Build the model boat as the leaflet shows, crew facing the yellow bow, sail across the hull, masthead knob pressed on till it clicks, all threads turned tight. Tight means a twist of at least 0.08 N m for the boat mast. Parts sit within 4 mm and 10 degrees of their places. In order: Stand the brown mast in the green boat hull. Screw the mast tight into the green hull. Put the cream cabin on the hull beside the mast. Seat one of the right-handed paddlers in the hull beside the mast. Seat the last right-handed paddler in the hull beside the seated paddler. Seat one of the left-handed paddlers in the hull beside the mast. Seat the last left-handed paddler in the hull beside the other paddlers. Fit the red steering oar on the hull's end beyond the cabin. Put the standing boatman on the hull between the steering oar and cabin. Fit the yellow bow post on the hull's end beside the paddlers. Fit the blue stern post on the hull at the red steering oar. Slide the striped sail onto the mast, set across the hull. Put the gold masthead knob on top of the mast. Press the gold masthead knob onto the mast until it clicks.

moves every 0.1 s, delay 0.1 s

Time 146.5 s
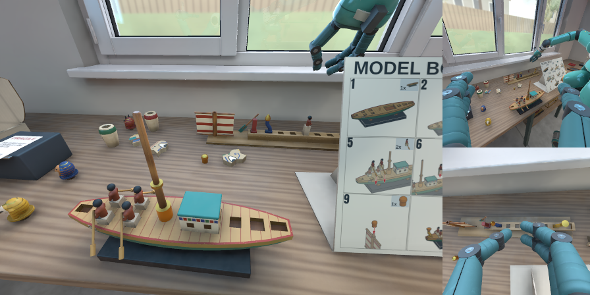C533 R562511359498583556600505496012t500485646i512514647m488514647e621441284 L403462238563511577578500437126t500575645i512426647m488426647e394520167 E480533

hold
R500500500
B501501500
B502505498
B504509496
B506514493
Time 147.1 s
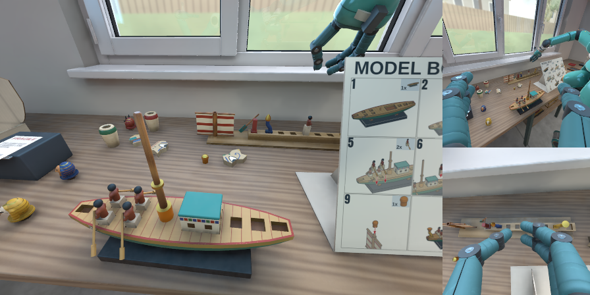C533 R562511359498583556600505496012t500485646i512514647m488514647e620441284 L403462238563511577578500437126t500575645i512426647m488426647e393520167 E480533

B508518491
B510522489
B512525488
B513528487
B514531485
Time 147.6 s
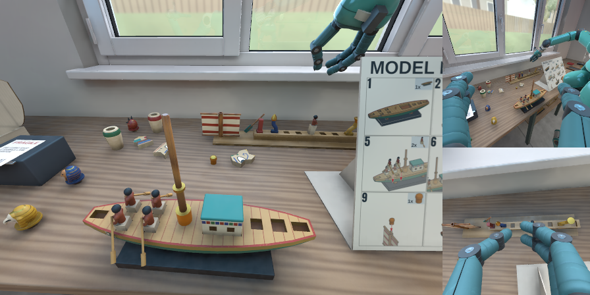C533 R562511359498583556600505496012t500485646i512514647m488514647e619441284 L403462238563511577578500437126t500575645i512426647m488426647e392520168 E480533

B516534484
B517536483
B517536482
B517536482
B517536482
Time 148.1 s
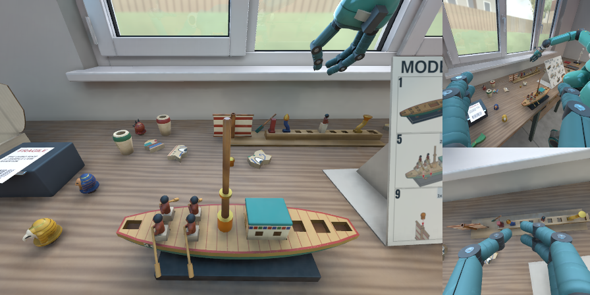C533 R562511359498583556600505496012t500485646i512514647m488514647e619441283 L403462238563511577578500437126t500575645i512426647m488426647e392520168 E480533

B516536483
B516535483
B516534484
B514531485
B513528487
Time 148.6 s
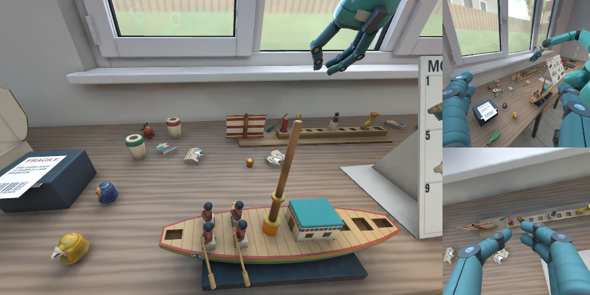C533 R562511359498583556600505496012t500485646i512514647m488514647e620441283 L403462238563511577578500437126t500575645i512426647m488426647e392520168 E480533

B511524488
B509521490
B508517492
B506512494
B503507496
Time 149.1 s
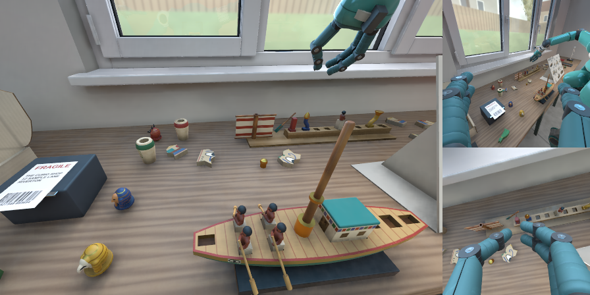C533 R562511359498583556600505496012t500485646i512514647m488514647e621441284 L403462238563511577578500437126t500575645i512426647m488426647e394520168 E480533

B501503498
hold
hold
hold
hold
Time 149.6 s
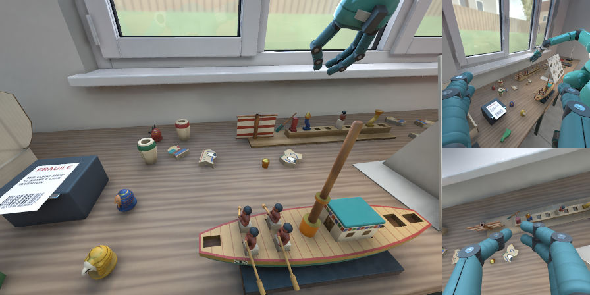C533 R562511359498583556600505496012t500485646i512514647m488514647e621441284 L403462238563511577578500437126t500575645i512426647m488426647e394520167 E480533

R499505505496504502500t500493500i500507500m500507500
R499512510491508504500
R498520516486512506500
R499525521482516508500
R499527523481518507500
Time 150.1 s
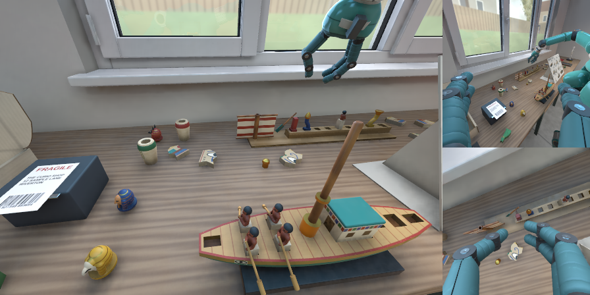C533 R562519365499592539597511477026t500478646i512521647m488520647e613443292 L403462238563511577578500437126t500575645i512426647m488426647e394520167 E480533

R498527523481518505500
R498527522481518504500
R498526521482518503500
R499529518485516502500
R500533515489513500500
